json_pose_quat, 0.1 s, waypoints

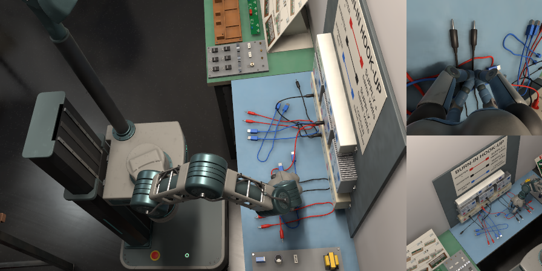R 521 -43 20, 0 48 -88, 72 61 34, 0, tips 0 -10 155, 9 0 159, 0 9 160, -10 0 155. Base. Camera 469 -580 1377, -15 48 -87, 99 3 -16
{"arm": {"position": [0.521, -0.043, 0.020], "rotation": [0.094, -0.378, -0.893, -0.227], "gripper": 0.000, "thumb": [0.000, -0.010, 0.155], "index": [0.009, 0.000, 0.159], "middle": [0.000, 0.009, 0.160], "ring": [-0.010, 0.000, 0.155]}, "base": [0.000, 0.000, 0.000]}

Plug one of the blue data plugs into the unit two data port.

{"arm": {"position": [0.521, -0.043, 0.021], "rotation": [0.092, -0.379, -0.893, -0.227], "thumb": [0.000, -0.015, 0.155], "index": [0.008, 0.000, 0.154], "middle": [0.000, 0.008, 0.154], "ring": [-0.012, 0.000, 0.154]}}
